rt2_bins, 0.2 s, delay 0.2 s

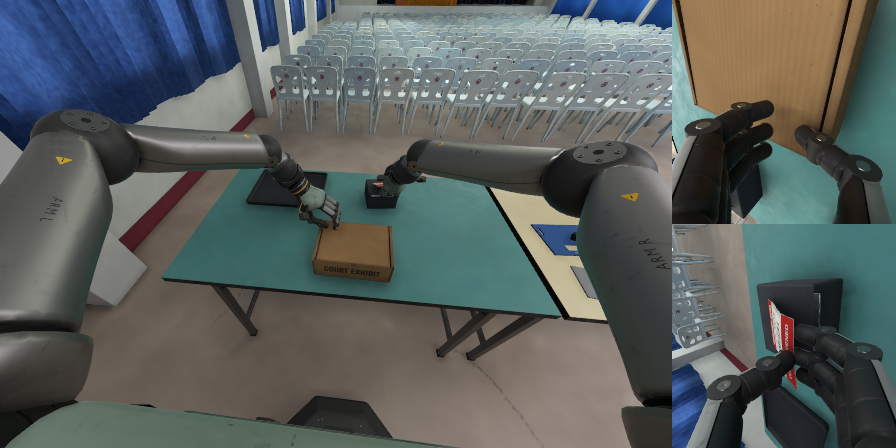R 837 -112 138, 71 7 -70, -70 -8 -71, 0, tips 0 1 140, 23 18 147, 0 12 147, -23 18 146. L 641 80 111, 0 -53 -85, 2 85 -53, 19, tips 0 19 145, 23 -18 147, 0 -18 147, -23 -18 147. Base. Head 6 46. Camera 136 8 630, 69 7 -72, 10 -99 0

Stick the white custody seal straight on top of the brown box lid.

0 110 136 146 128 128 125 255 128 128 128 128 128 128 128 128 128 128 128 128 128 128 128 128 128 128 193 128 128 128 128 128 128 128 128 128 128 128 128 128 128 128 128 128
